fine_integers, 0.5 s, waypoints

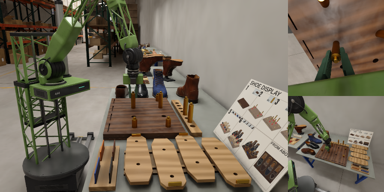R 695 70 95, 0 1 -100, 80 60 0, 24. Base. Camera 1383 -893 467, -51 81 -29, 84 54 1
69497,6970,9507,-14024,-28082,-76,2387,0,0,0

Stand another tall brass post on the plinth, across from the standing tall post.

69501,6959,9507,-13991,-28005,-58,3859,2,-8,0
